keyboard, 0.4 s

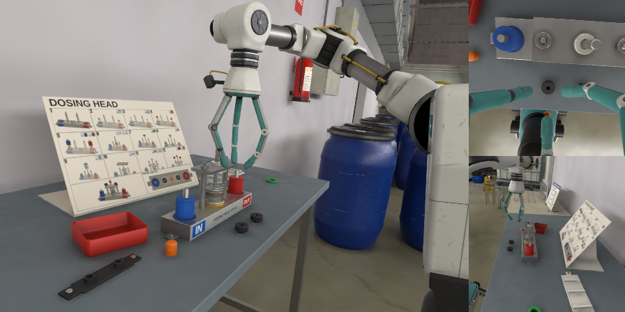R 15 145 686, 0 100 0, 82 0 58, 41, tips 0 -27 200, 23 14 200, -23 14 200. Base. Camera 308, 2 19 98, 100 -9 0

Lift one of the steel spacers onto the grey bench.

> w1 thumb 0 -2 1 index 1 1 1 middle -1 0 0
